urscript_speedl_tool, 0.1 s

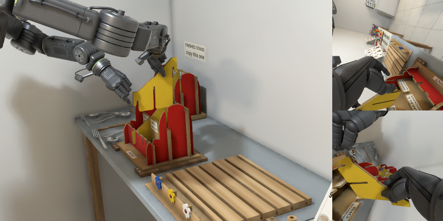R -35 337 1448, 37 88 30, -45 -12 89, 0, tips 13 31 104, 20 44 105, 5 43 105, -9 35 47, -18 35 43. L -155 404 1389, 50 84 21, -41 1 91, 14, tips 13 -21 105, 13 -59 105, 5 -36 62, -9 -34 56, -18 -33 49. Base. Camera 612, -2 31 95, 100 6 0

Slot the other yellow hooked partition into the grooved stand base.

speedl(in_tool([0.021, -0.008, 0.054, 0.00, 0.00, 0.00]), a=5) # right
rq_move(254) # right
set_thumb([0.000, 0.000, 0.000]) # right
set_index([0.000, 0.000, 0.000]) # right
set_middle([0.000, 0.000, 0.000]) # right
set_ring([0.000, 0.000, 0.000]) # right
set_little([0.000, 0.000, 0.000]) # right
speedl(in_tool([0.000, 0.000, 0.000, 0.00, 0.00, 0.00]), a=5) # left
rq_move(212) # left
set_thumb([0.000, 0.000, 0.000]) # left
set_index([0.000, 0.000, 0.000]) # left
set_middle([0.000, 0.000, 0.000]) # left
set_ring([0.000, 0.000, 0.000]) # left
set_little([0.000, 0.000, 0.000]) # left
set_base([0.000, 0.000, 0.00])
